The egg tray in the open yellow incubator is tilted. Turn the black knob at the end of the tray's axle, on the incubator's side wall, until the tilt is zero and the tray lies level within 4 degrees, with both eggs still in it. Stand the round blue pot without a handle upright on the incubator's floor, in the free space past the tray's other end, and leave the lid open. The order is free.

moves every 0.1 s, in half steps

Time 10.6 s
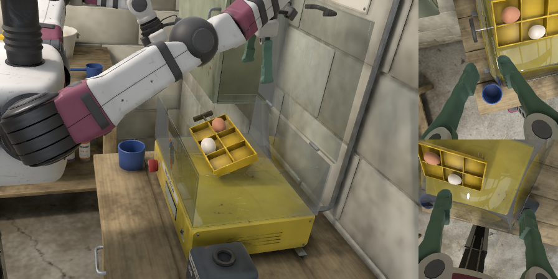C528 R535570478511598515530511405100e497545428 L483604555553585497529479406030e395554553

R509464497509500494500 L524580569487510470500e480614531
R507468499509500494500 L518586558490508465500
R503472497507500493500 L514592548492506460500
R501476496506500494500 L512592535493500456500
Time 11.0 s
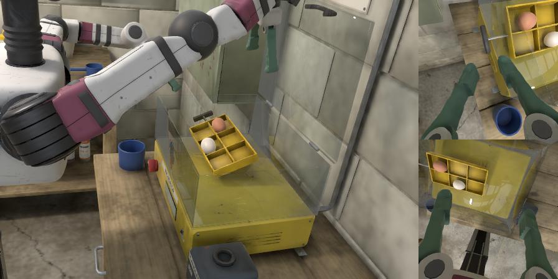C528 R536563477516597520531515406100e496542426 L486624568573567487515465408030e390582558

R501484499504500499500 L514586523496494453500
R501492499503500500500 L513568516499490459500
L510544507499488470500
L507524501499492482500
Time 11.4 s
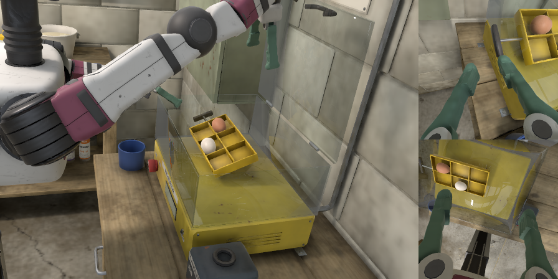C528 R536562477516596522531516406100e496541425 L489637571589545492512460409030e385608552

L506508497500496492500
hold
L500500500
hold
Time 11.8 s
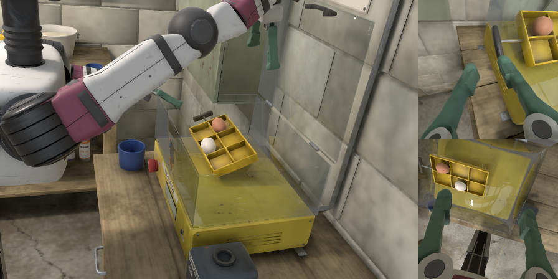C528 R536562477516596522531516406100e496541425 L489638571590543493512460409030e385611550

hold
L510502493
L520508486
L531516478
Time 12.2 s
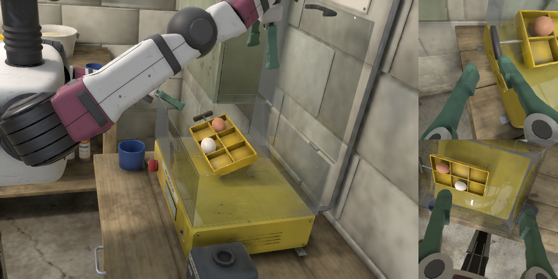C528 R536562477516596522531516406100e496541425 L492639569590543493512460409030e387613550

L540520472499502499500
L544522473
L543520478500500500500
L535516488
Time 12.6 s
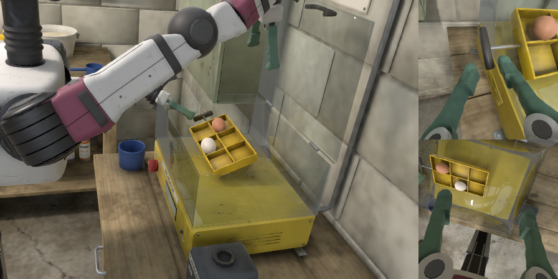C528 R536562477516596522531516406100e496541425 L502644563591542492511459409030e395622547

L528512495
L520510497
L513506499
hold
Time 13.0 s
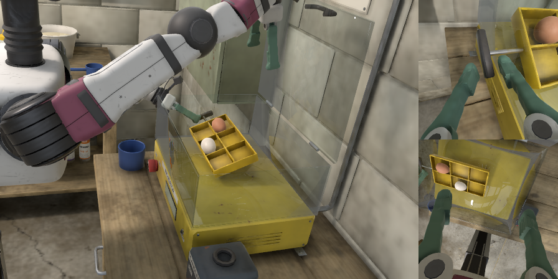C528 R536562477516596522531516406100e496541425 L506645563590542492511459409030e400625545

L501500499
hold
hold
L500500500500500500470
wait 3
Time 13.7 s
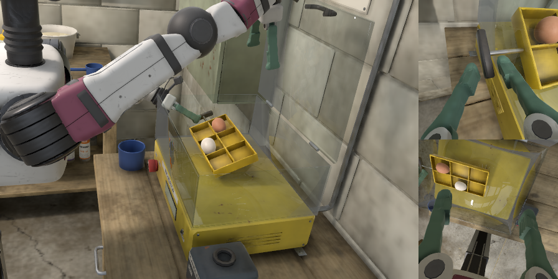C528 R536562477516596522531516406100e496541425 L506646563590542492511459409025e401625545

hold
hold
hold
hold
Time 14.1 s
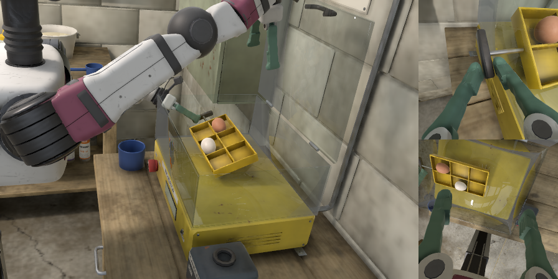C528 R536562477516596522531516406100e496541425 L506646563590542492511460409017e401625545

hold
L499498499497500503500
L499498499494500508500
L496496499494500514500
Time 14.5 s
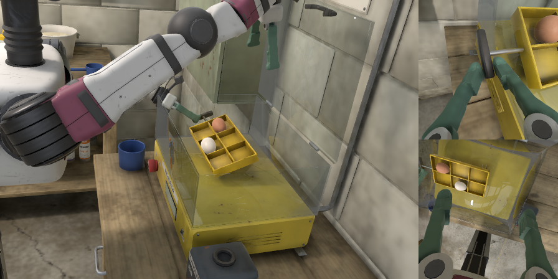C528 R536562477516596522531516406100e496541425 L506645563589545492512459409016e401624546

L496496499493498518500
L496496499491498520500
L496494499491500520500
L497494500491500520500
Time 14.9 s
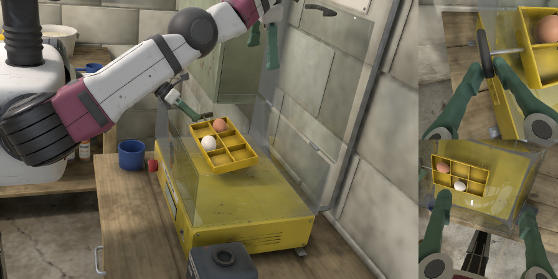C528 R536562477516596522531516406100e496541425 L505645563581558489518458411016e404619550

L497494500493498518500
R499498499 L497494500491498517500
L497494500491498517500
L499496499493498513500
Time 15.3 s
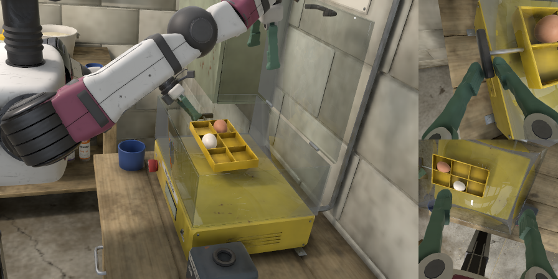C528 R536562477516596522531516406100e496541425 L505644563571569487525457413016e410616552

L499496499494498508500
L499496499496498504500
hold
L499498499497498500500
hold
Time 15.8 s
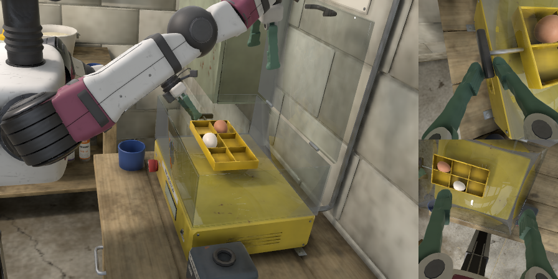C528 R537562477516596522531516406100e495541425 L505644563568572486527457414016e412615552

L497498500497498500514
hold
hold
hold
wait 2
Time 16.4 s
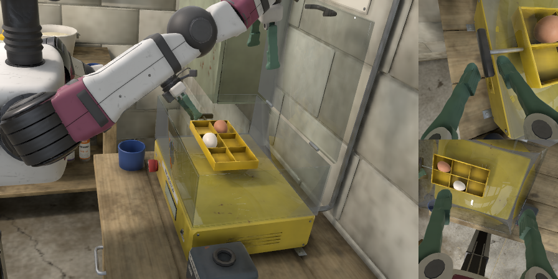C528 R536562477516596522531516406100e496541425 L504643563568572485527456414030e411615553

hold
hold
L500498500
R500500500 L494492500
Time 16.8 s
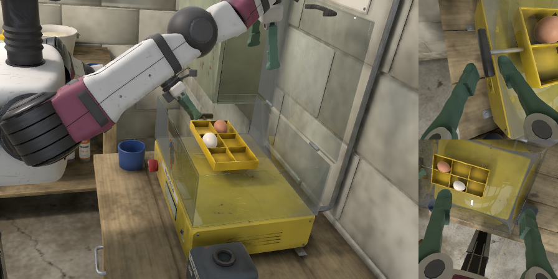C528 R536562477516596522531516406100e496541425 L504643563568571485528456415030e411615553

L484484501
L469472508
L456460518
L448454524
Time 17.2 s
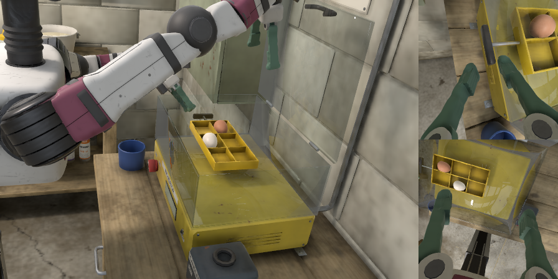C528 R536562477516596522531516406100e495540425 L497636566568571486528456414030e405608555

L445454527
L456462521
L472476514
L489488506
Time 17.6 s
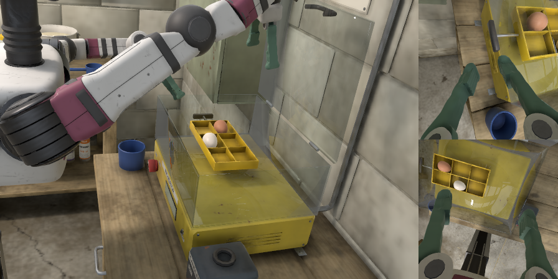C528 R536562477516596522531516406100e495540425 L488629570568571485528456414030e395597558

hold
hold
hold
R499498499
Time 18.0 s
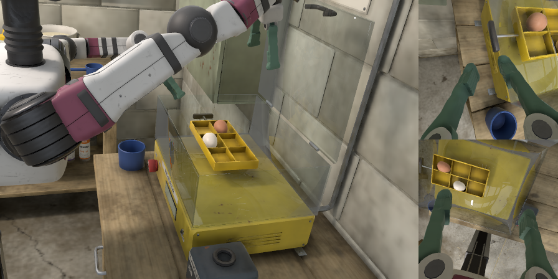C528 R536562477516596522531516406100e495540425 L489629570568572485528456414030e395596558

R499490499e504496499 L499490501e500492500
R499476499e503480500 L499476501e500476500
R501460499e493454501 L499460499e500462500
R501450499e482432501 L500450497e499452501
